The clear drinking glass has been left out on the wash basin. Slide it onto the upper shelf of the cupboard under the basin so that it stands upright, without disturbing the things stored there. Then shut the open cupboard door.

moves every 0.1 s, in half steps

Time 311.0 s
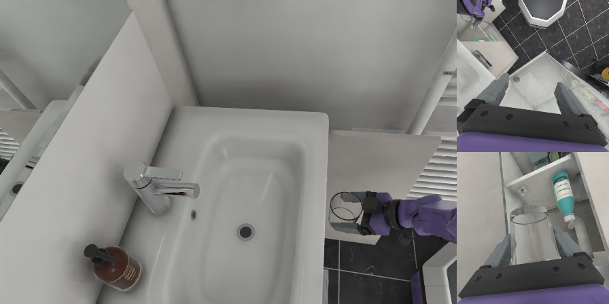C554 R548710341424557532461500408080e583603288 L581585228500600500556500417094e663547228

R496574489500468500500
R498546491
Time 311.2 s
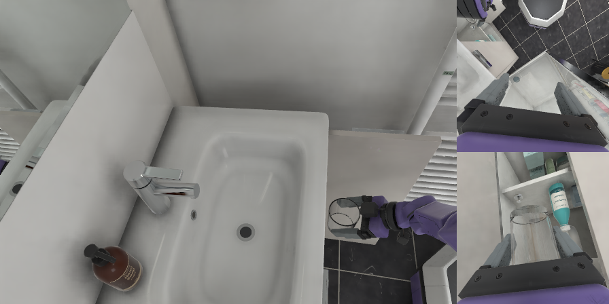C554 R547717340422557525470500405080e584611288 L581585227500600500556500417094e663547228

hold
hold
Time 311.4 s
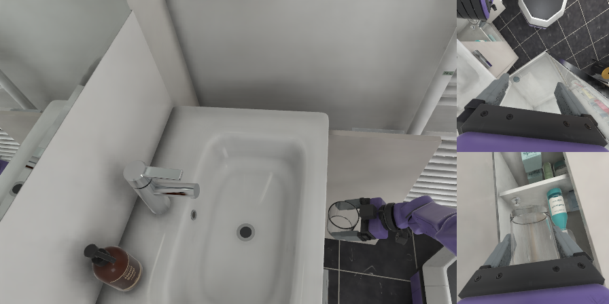C554 R547720339421557522473500404080e584615288 L581585228500600500556500417094e663547228

R500500500500498500500
hold
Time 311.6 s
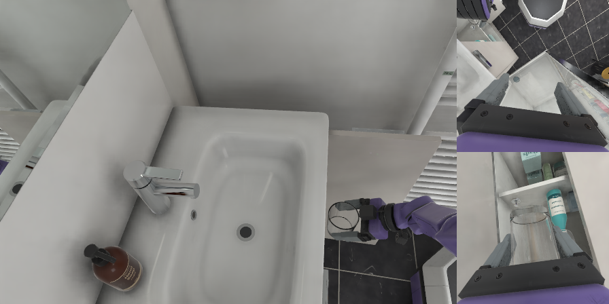C554 R547720339421557521474500403080e584615288 L581585227500600500556500417094e663547228

hold
hold
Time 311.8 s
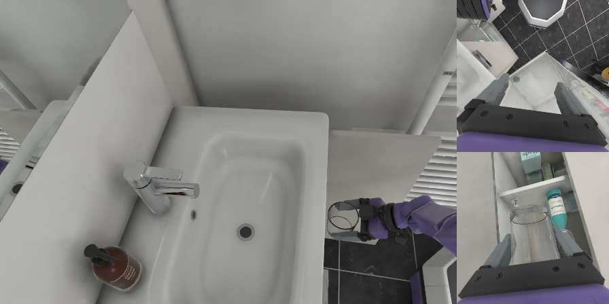C554 R547720339421557521474499403080e584615288 L581585227500600500556500417094e663547228

R498514502
R493532505502498500500
